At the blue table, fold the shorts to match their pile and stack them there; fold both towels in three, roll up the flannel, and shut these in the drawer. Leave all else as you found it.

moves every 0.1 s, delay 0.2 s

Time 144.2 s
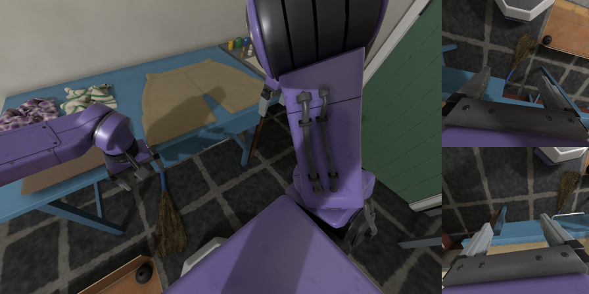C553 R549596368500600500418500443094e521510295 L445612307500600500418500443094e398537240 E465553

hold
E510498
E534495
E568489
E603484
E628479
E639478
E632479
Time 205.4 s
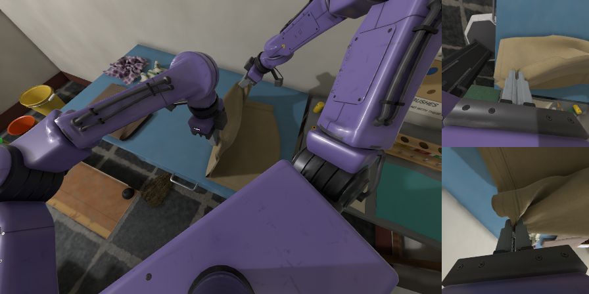C562 R525621392460586532458513410009e559513318 L498604312513599494542500591004e420561270 E465562

R495499501 L497500500 B498500492
R493499501501499500500 L496499500 B498500491
R491500502 L494499501500499500500 B498500490
R488500503501498500500 L493499501500498500500 B498500489
R485500504500498500500 L491500501 B497500487
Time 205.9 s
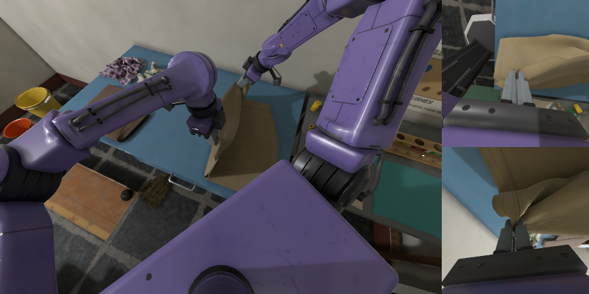C562 R524621393460586531459513410009e558513318 L497605312513599494541500591004e420561270 E465562

R483500504500497500500 L490500501500497500500 B497500485
R482499503e486502504 L489500501500497500500 B497500484
R480499503500497500500e485502504 L489500501500497500500 B497500483
R477499504500497500500e483503505 L487500501500497500500 B496500482
R474499504500496500500 L486500501500496500500 B496500480
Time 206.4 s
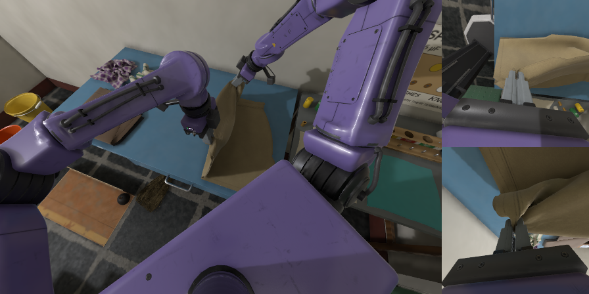C562 R517621394459586530462514409009e555514320 L493604313513599495538500592004e417561269 E465562

R473499504500496500500 L485499501500496500500 B496500479
R472499504500496500500 L484499501500496500500e489502494 B496500478
R470500504500496500500 L483499500499496500500e488502493 B495500478
R467500503501495501500 L481500500499495500500e488503493 B495500477
R466500503501495501500 L481500499500495500500 B495500476
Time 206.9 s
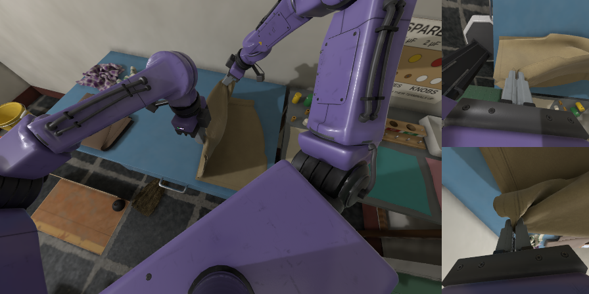C562 R507621396457586528467514407009e547516322 L487604313513599496533500594004e412561267 E465562

R465499502501494501500 L480500499500495500500 B495500475
R464499502500494500500 L480500499500495500500 B495500474
R463499501500494500500 L479500499500494501500 B495500474
R462499501500495500500 L479500498500494501500 B495500473
R460500500500495500500 L478500498500494500500 B494500473
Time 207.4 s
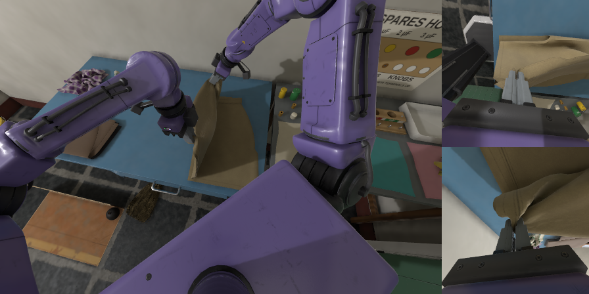C562 R492621398455586524474514404009e540519325 L479604313514599496526500597004e407562263 E465562

R460499499500494500500 L478499497499494500500e485503488 B494500473
R459499498500493500500 L478499497499494500500e486502488 B494500473
R459499497500494500500 L478499496500494500500e485503487 B494500473
R459500497500494500500 L477500496500494500500 B494500472
R459500496501494501500 L477500495500494500500 B495500473
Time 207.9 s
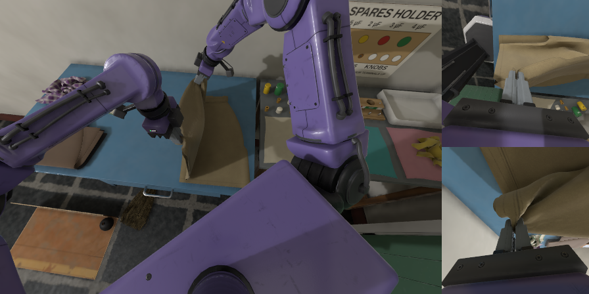C562 R476621398453586520483514402009e530523326 L470604313514599497517500599004e400562258 E465562

R459500495501494501500e477514498 L477500495499494500500 B495500473
R459500494500494501500 L478500494500494500500 B495500474
R459499493500494500500 L478500494500493500500 B494500473
R460499492500494500500 L478499493500493500500 B495500474
R461499492500494500500 L479500493499494500500 B495500475
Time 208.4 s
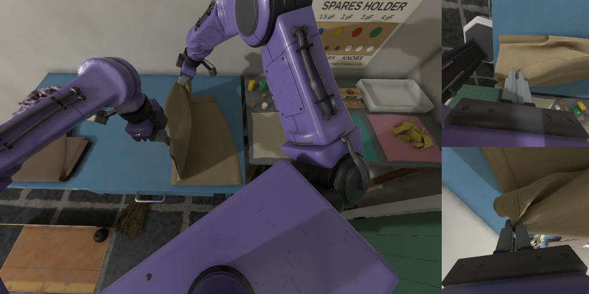C562 R458621396451586516492514401009e520529326 L460605311514599499508500600004e394562252 E465562

R461500492500494500500 L480500493499494500500 B495500476
R461500492500494500500 L480500493500494500500e490502486 B495500476
R463500490501494500500 L481499492500494500500 B495500477
R465499489501494501500 L481499492500495500500 B496500478
R466499489500495501500 L482500492500495500500 B496500479
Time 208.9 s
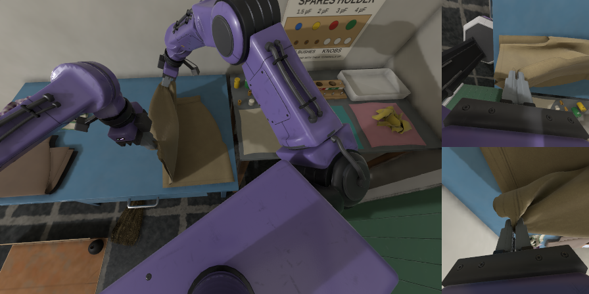C562 R441621393451586511501513401009e511536325 L451605308514599500498500600004e389561245 E465562

R468499489500495501500 L483500492500495500500 B496500480
R469500490500495500500 L483500493500495500500 B496500482
R471500489500495500500 L485500492499495500500 B496500483
R472499489500496500500 L485499492500496500500 B497500484
R474500490500496500500 L487499492500496500500e494503488 B497500485
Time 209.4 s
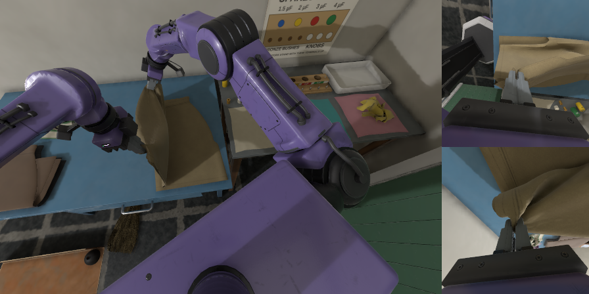C562 R428621389449586507508513401009e506543324 L444605305514599501491500600004e385562239 E465562

R476500491501496501500 L488499493500496500500 B497500487
R479500491 L489500493 B497500488
R481499491500497501500 L490500494499497500500 B498500489
R483499492500497500500 L491500494500497500500 B498500491
R485500493 L492500495500497500500 B499500493
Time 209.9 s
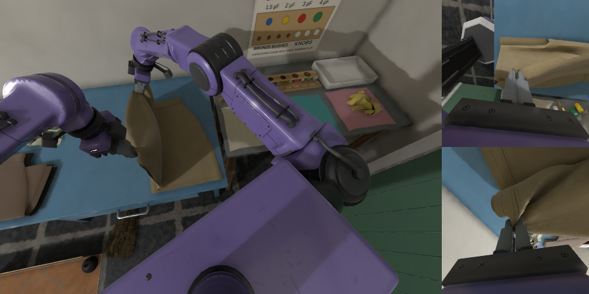C562 R415621384449586504515514402009e500552323 L438604302514599502484500599004e382563233 E465562

R486500493500498500500 L493500495500497500500 B499500495
R488499494500498500500 L495500495 B499500496
R491500495 L496500496 B499500497
R493500496 L497499497500499500500
R495500497 L498499497
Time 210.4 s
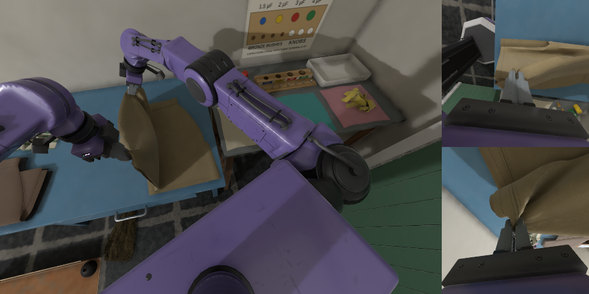C562 R409621381449586502519514403009e497559323 L434605300514599503481500598004e381562229 E465562

R496500497500499500500 L498499498500499500500
R497500498 L499500498
hold
R499500499 L500500499
hold
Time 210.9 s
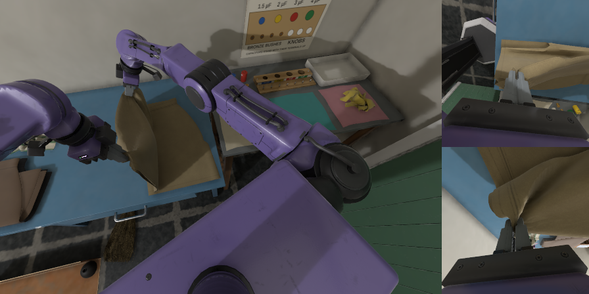C562 R407621380449586501520514403009e496563323 L433605299514599503479500598004e380562227 E465562

hold
hold
hold
R508500503500500501500 L510502502499500503500
R514501506499501502500 L519504504499501505500
R519503507499500503500 L526507505498501508500
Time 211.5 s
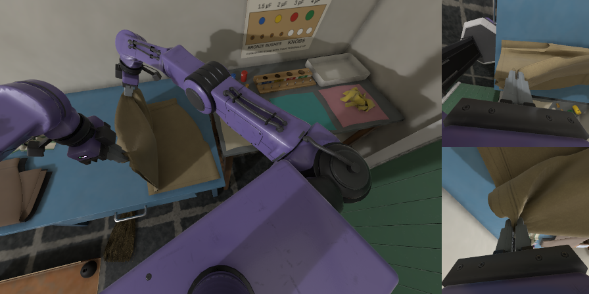C562 R406621380449586501521514403009e496564323 L433605299514599503479500598004e380562227 E465562

R519505505499500503500 L526509506498500508500
R517506504499500503500 L524511505498500508500
R515507503499500503500 L523512505499500507500e514497526
R514508502 L522514504499500507500e515499526
R515509502499500503500 L523514505499500508500
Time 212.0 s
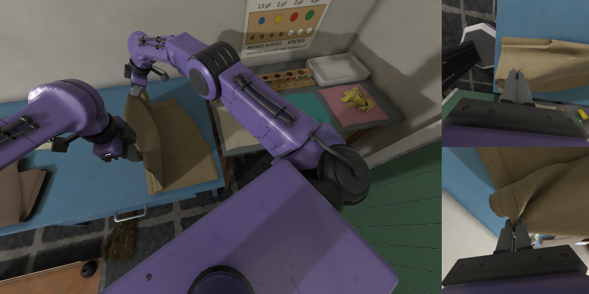C562 R412623382446584500520513403009e499554324 L441608300504600500480500598004e384559237 E465562

R516510503498500503500 L523515505498500508500
R516510503 L523516505498500508500
R515511503498499502500 L523517504498500508500
R515512503499499502500 L523518504499500507500
R515512503499500503500 L523519504499500507500e525502526
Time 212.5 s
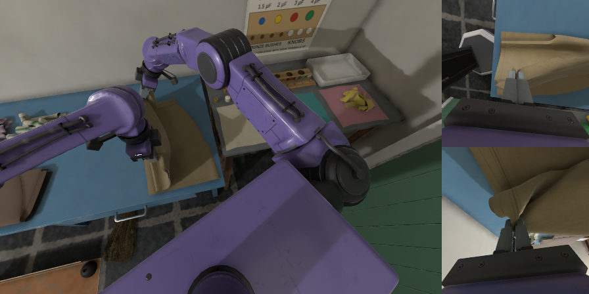C562 R419627383442582498520512403009e504550327 L451614303492600498480500598004e392557248 E465562

R515513503499500503500 L524520505499500507500e525505525
R515513503499500503500 L524521505498500508500
R515514503498500503500 L523521505498500508500
R515515502 L523522504499500508500
R516515503498500502500 L523522504499500508500
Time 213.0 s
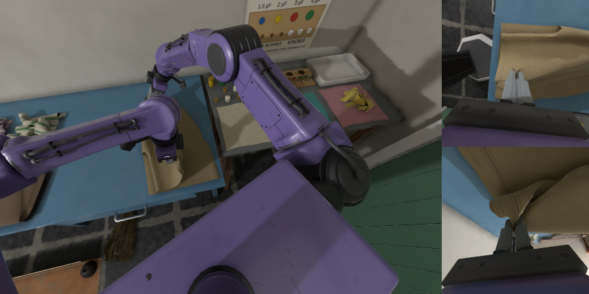C562 R425632384439579497520511403009e509550331 L461622304481598496480500598004e403557259 E465562

R515516503499499502500 L523523504499500507500
R515515503499499503500 L523524505498500507500e535511520
R515516503499500503500 L523525505498500507500e535513518
R515517503499500503500 L523525505499501508500e538513517
R515517503499500503500 L523525504499500508500e539513515
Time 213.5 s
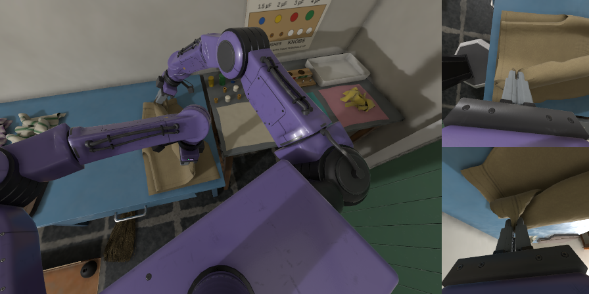C562 R432638385436577494520510403009e514552335 L471632306469595493479500598004e417559269 E465562

R514516502499500503500 L522524504499500507500e536515512
R510511501499500502500 L516517502499500505500
R506506501
hold
hold
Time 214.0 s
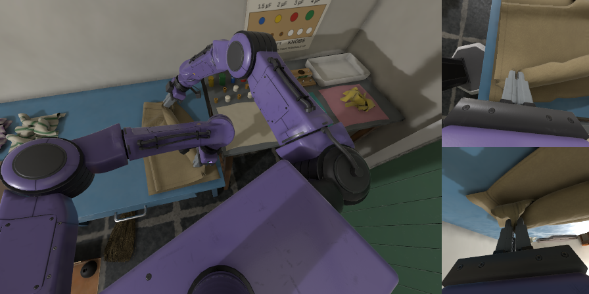C562 R438645386433574493520509402009e519556339 L480643308459591491479500598004e433565275 E465562

hold
L501500500
hold
hold
hold
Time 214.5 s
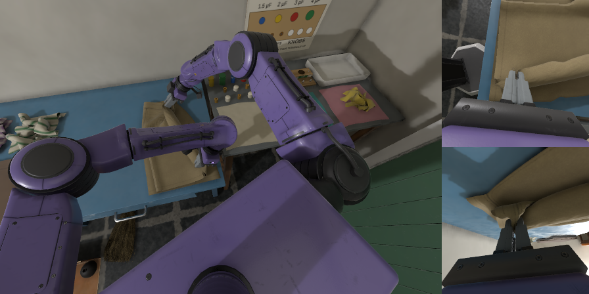C562 R438646386433574493520509402009e520556339 L481643308458591492480500598004e434565275 E465562

R502501501499500500500 L503504499500500499500
R505503503 L507508499500500498500
R508504505498500501500 L511512499500500497500
R508505506 L512513500
R508504506498500502500 L511513500500500497500
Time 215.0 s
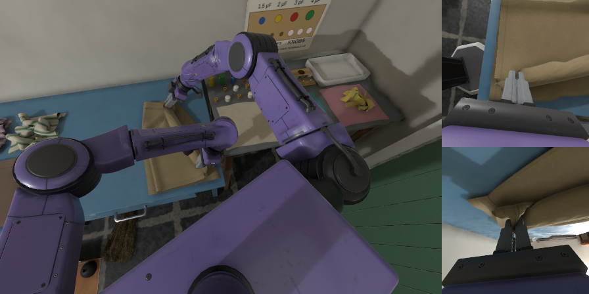C562 R439646387433574492520508402009e520557339 L482645308459591492480500598004e435566275 E465562

R507504505 L511513499
R508504505498501501500 L511513499501500497500
R507504505499501501510 L511513498501500498510
R506502506499500501503 L509509498500500498508
R503501505500500501506 L506505497500500499518e501508500
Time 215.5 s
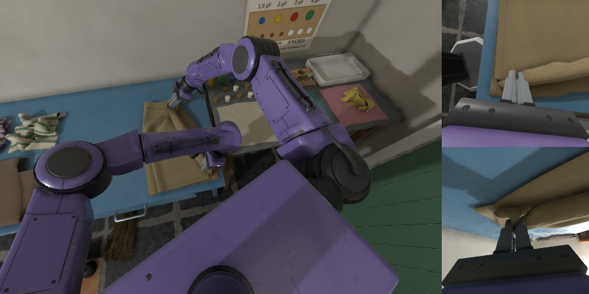C562 R443648389432572490520506402015e523560341 L487650308462592492480500598004e438570276 E465562

R502500505500500500500 L503501497e500503500
R501500504500500500513 L502500496500500499523e499502500
R501500504 L502499497e500499500
R501501504500500500512 L503500497500500500513e501500500
R501500505 L503500497
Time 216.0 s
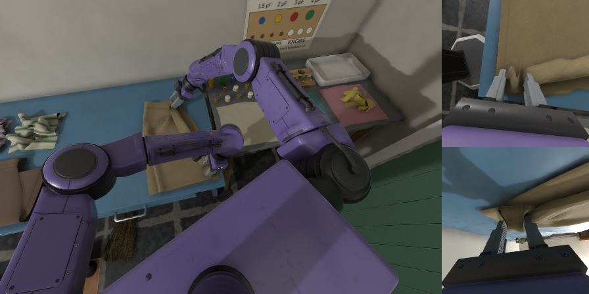C562 R444648391431572490520505402038e524562341 L489652307464593492480500598037e438572276 E465562

R501498505 L502499497500500500500
R506492504 L501493497501500497500
R512485503 L501486498501500493500
R516478504 L500480499502500491500
R518476503 L498478500502500490500e474495494
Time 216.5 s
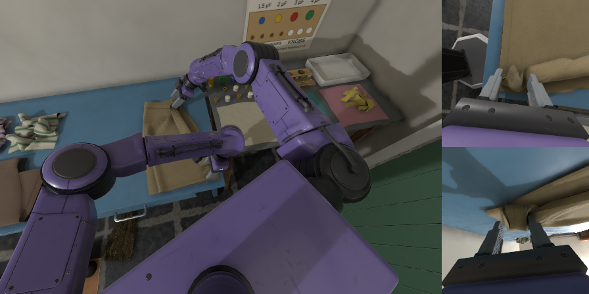C562 R445647393431572490520505402050e523563341 L490651306465593493480500598050e438572276 E465562

R517476502501500498500 L489478499502498492500
R518477500502500495500e506470495 L479479498502495493500
R517477499503500494500e502468492 L470479497502493494500
R517477499503501493500e502468490 L467479496502492495500
R517477499503501493500 L467478496502493495500
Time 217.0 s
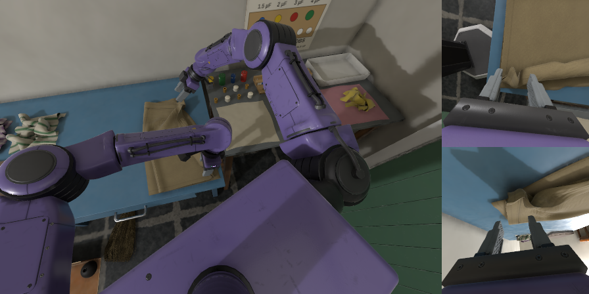C562 R452638394433574491520506402050e529553341 L486642305477597495477500597050e426568273 E465562

R517477499503501493500 L468479496502493495500
R518477499503500493500 L468478497502493495500
R517477499503500494500 L467478497501492495500e467490477
R517477499503500494500 L467478497501492495500e469492476
R517477499503501493500 L467479496501493495500e469495474
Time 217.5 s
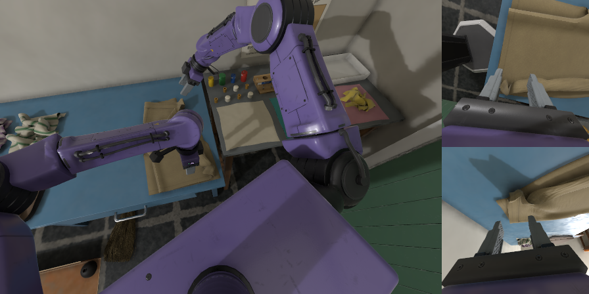C562 R459629394440580495519509402050e530540337 L473634304485599496467499595050e410563265 E465562

R518477499503501493500 L467479497502493495500
R518477499503501493500 L467479497502493496500
R518477499503500494500 L467478497502492495500
R517477499503500493500 L468478497502493495500
R518477499503500493500 L468478497502493495500e478497470
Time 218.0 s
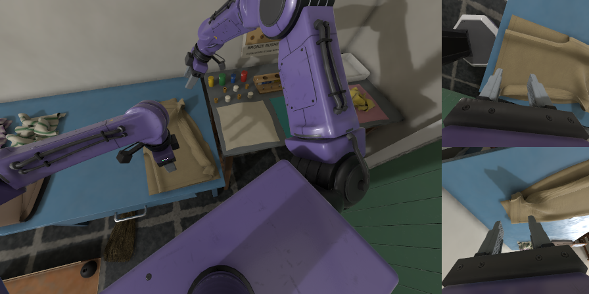C562 R468618394449586500519512403050e532529331 L458624303494600498456499590050e397560254 E465562

R516478499503501494500 L469480497502493496500
R512485499502500496500 L478486497501495497500
R506492499
R502498500500500499500 L498498500
hold
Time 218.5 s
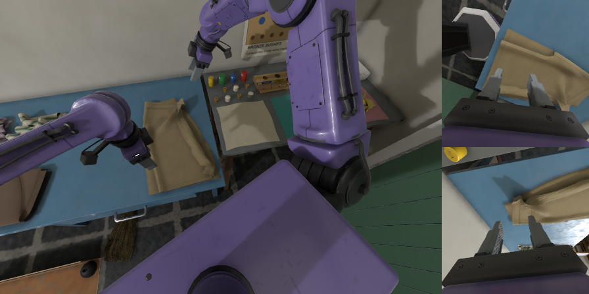C562 R474609393456590504520514403050e532521325 L446615302501600500448500585050e388558242 E465562

L500500501
R498502498500500499506 L501501500500500500506
R490510489500498495500 L505508502501500498500
R481520480501496491507 L512516506502501497509
R473527473501494488500e461506487 L516522509503502495500
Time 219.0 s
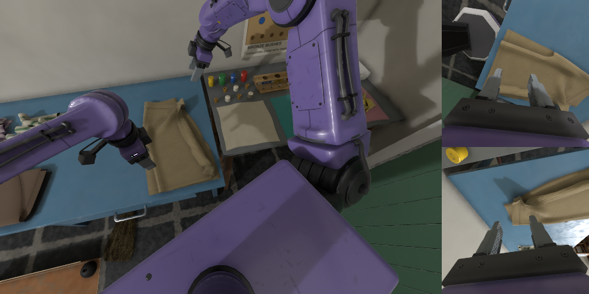C562 R474609393456590504520514403056e532521325 L445615302501600500448500585056e387557241 E465562

R470530471501494487506e457509485 L517524510503502495506
R470529470501494487500e457512484 L517524510503502494500
R471529470501494487506e459514484 L517523509503502495506
R472529470502494487500e460517483 L518523509504502495500e503524507
R472529471502493487505e462520483 L518523509504502495505e504524506
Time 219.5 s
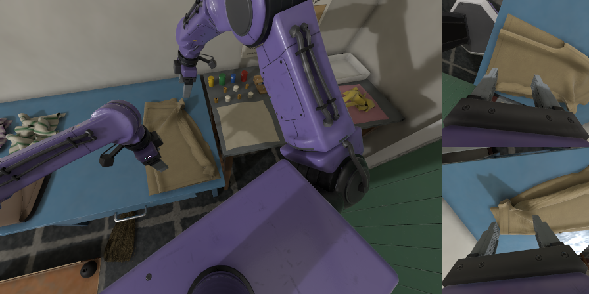C562 R463621382472596502530511405073e518524320 L452625306508600503450501586073e388564244 E465562

R471529470501493488500e467522486 L518524510504502494500e504525506
R471529470501494488506e473523491 L517523510503502494506e505523506
R471528470501494487500e477525495 L518523510503502494500
R472528471502494487506e477529497 L518523509503502495506
R471528472502494487500e479533498 L518524509504502495500
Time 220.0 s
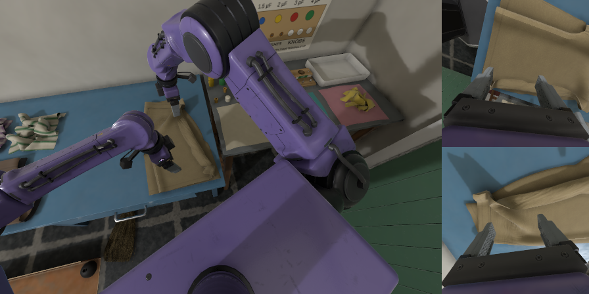C562 R451633369491600502540506409084e502532314 L460635310516598508452501588084e390574248 E465562

R473528473501494488500e481535499 L517524508504502495500
R481526481501496492500e488530504 L512522506
R492523491e496521508 L508521504
R500521498e503513511 L504520502
R503520501500500500500e505512512 L503520501
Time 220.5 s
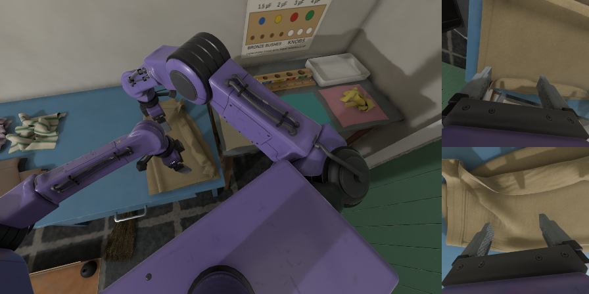C562 R440645359508600504548500412090e494546313 L467645313523597511455500589090e393583250 E465562

R503519501e504513512 L502519500
R503519501e505513512 L503519500
R508514502e509505512 L507514501
R513507504 L513507503
R518502506 L518502505
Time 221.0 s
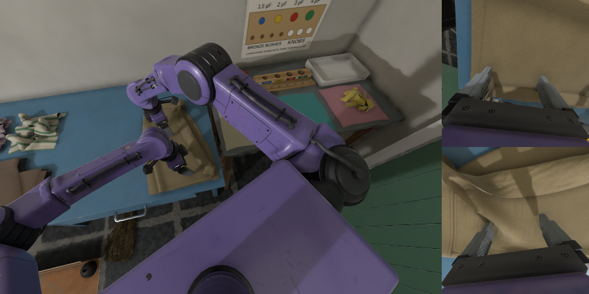C562 R441654359508600504548499412090e495552318 L468653314523597511455500589090e395588250 E465562

R520499507 L519499506
R520499507 L519499506
R519500506 L518499506
R519500507 L519500505e513503511
R520500507 L519500505
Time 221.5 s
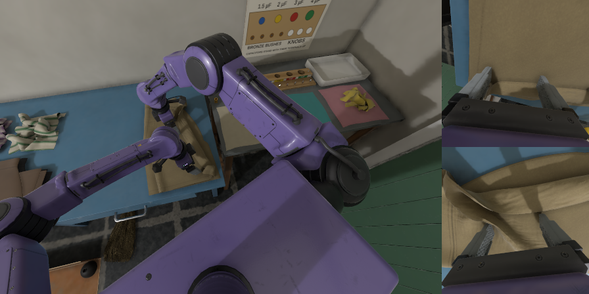C562 R448655361508600504548500412090e499549322 L475654316523597511455500589090e399588254 E465562

R520500507500500500497 L519501505
R519500506500500500490 L519500505
R519500506500500500505 L519500505
R519500507500500500509 L518500505
R519500507 L518500505e514503509
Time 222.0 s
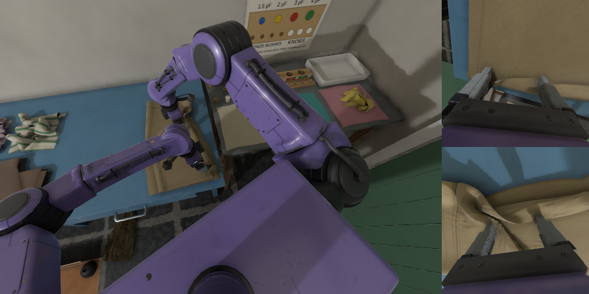C562 R456655364508600504548500412080e503545324 L483655318523597511455500589090e405589259 E465562

R519500507 L519500505500500500497e515504509
R519501507 L519500505500500500509
R520501507 L519500505
R520500507 L519500505
R520500507 L519500506
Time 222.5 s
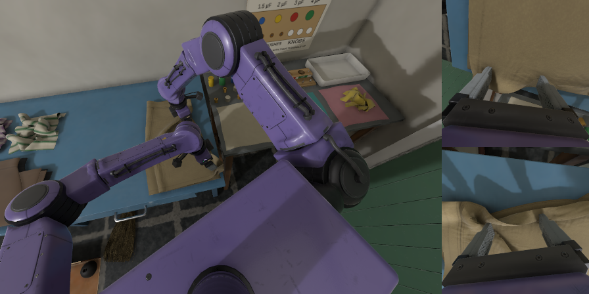C562 R464655367508600504548500412089e507542326 L491654320523597511455500589089e411590263 E465562

R519500506 L519500506
R519501506 L518500505e516503507
R518500507 L518500505e516504506
R518499507 L518499505
R516490507 L515491504
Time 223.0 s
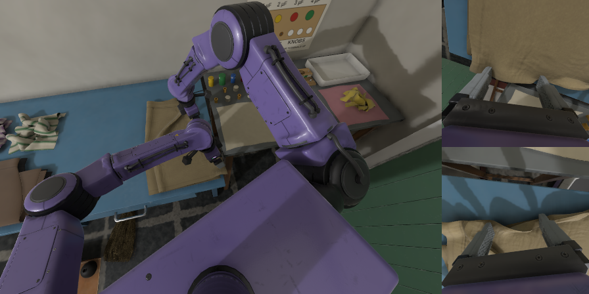C562 R473655370508600504548500412089e511540328 L499655322522597511455500589089e418589267 E465562

R513481506 L512482502
R511473506 L508475502
R509472505500501500497 L504472500e501488504
R503474503499502501500 L487474497499499501500e488487498
R496477502498504503496 L468476493498497503500e475486492
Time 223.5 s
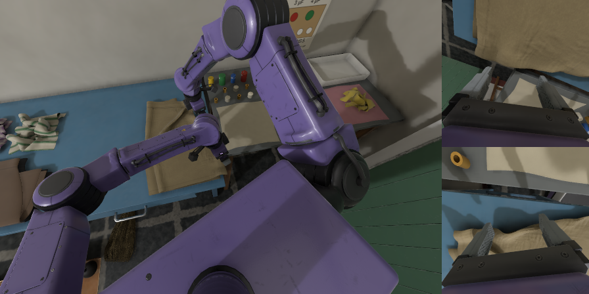C562 R479649372508600504548500412089e516536329 L504649324522597511455500589089e423587270 E465562

R490479501498505504500 L453478490497495504500e465481487
R488480501498506505496 L448478488497494504500e463480484
R488480501498506505500 L447478487496494504500e464479482
R489480501498507505497 L447478487496495505500e467480481
R489480501498506505500 L448478487496495505500e467480478
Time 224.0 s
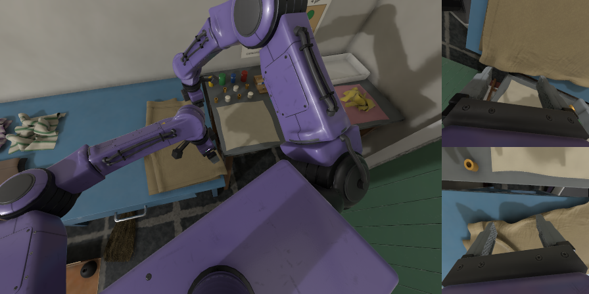C562 R477639373503600502542500409078e521530328 L490639320518598510450500587089e413580267 E465562

R489480501498506505496 L447478487496495505500e469479477
R489480502498506505500 L447478487496494505500e471480476
R489480501498507505496e504496500 L447478487496494505500e473480475
R489480501498507506500e507493499 L447478487496494505500e475481474
R489480501498506506497 L447479487496495505500e476481472
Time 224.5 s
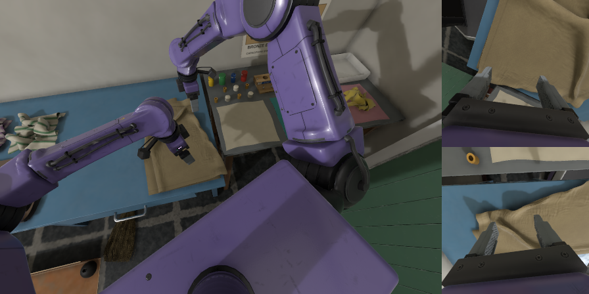C562 R472630374495600499534501406067e524528327 L468629315511599506443501582089e399572258 E465562

R489479502498506506500 L447479487496495505500e479483473
R489479501498506505496 L447478487496495505500e480483471
R489480501498506505500 L447478487497494505500e483482472
R489481501498506505500 L450480487497495505500e485484473
R492486501 L465485491497496504500e490488481
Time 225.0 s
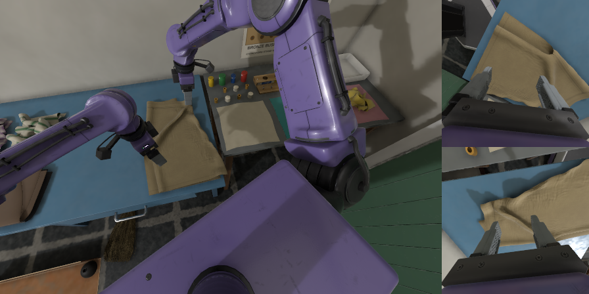C562 R467622375487599497524500403060e527525327 L445620310504600502437501577089e389565246 E465562

L481492495498498502500
hold
hold
hold
hold
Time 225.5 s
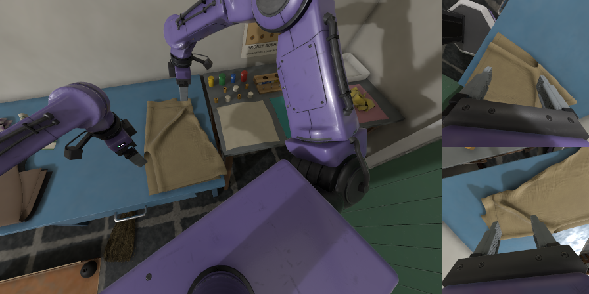C562 R465618375483599496520500402060e528524326 L434615307500600500433500575089e385560239 E465562

B500500505
B500500513
B500500525
B500500535
R498499499 B500500545
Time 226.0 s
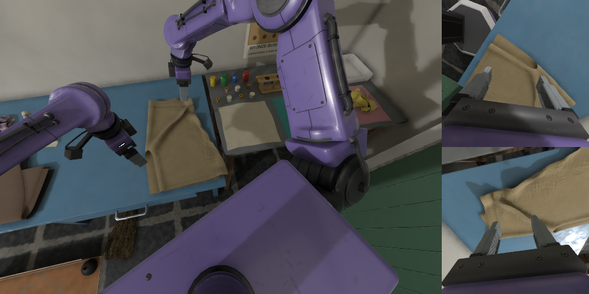C562 R465618375483598496520500402060e528524326 L434615307500600500433500575089e385560240 E465562

L499500499 B500500554
L499500499 B500500562
R499500499 B500500569
B500500575
B500500581
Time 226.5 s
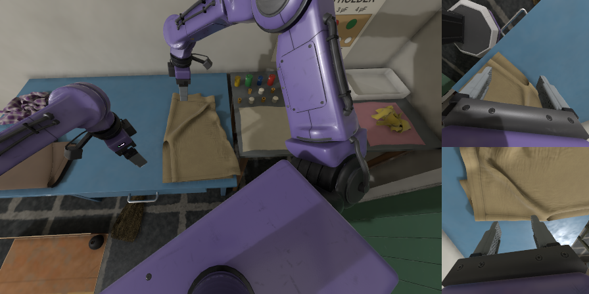C562 R464618375483599496520500402060e530524325 L434615307500600500433500575089e386560242 E465562

B500500585
L500500499 B500500588
B500500589
R499500500 L500500499 B500500590
B500500589
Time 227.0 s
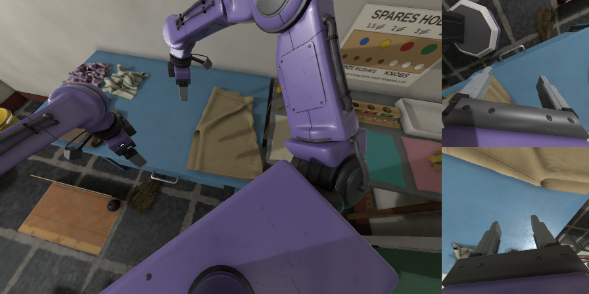C562 R464618375483599496520500402060e531524325 L434615307500600500433500575089e386560242 E465562

B500500587
B500500583
R501499499 B500500578
B500500572
R502499500 B500500565
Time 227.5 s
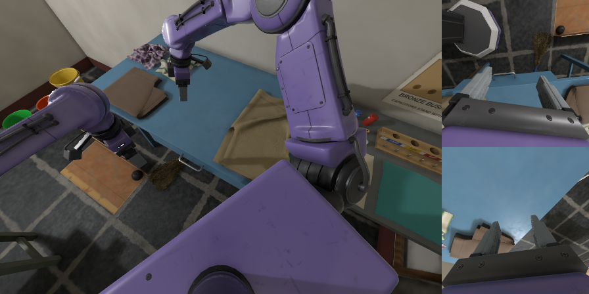C562 R464618375483599496520500402060e530525325 L434615307500600500433500575089e386560242 E465562

B500500557
B500500548
L501499501 B500500539
R501500500 B500500529
R502500500 B500500518
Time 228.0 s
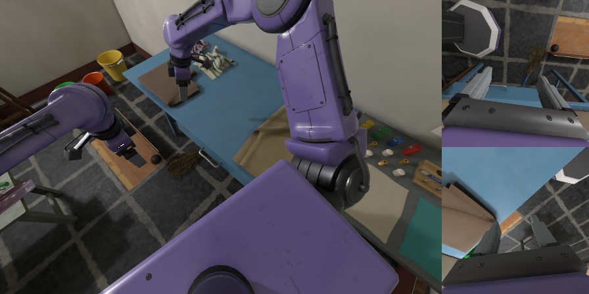C562 R464618375483599496520500402060e529524326 L434615307500600500433500575089e386560240 E465562

hold
R502500501 L502500501 B506500501
B516500500
B529500500
B541500500
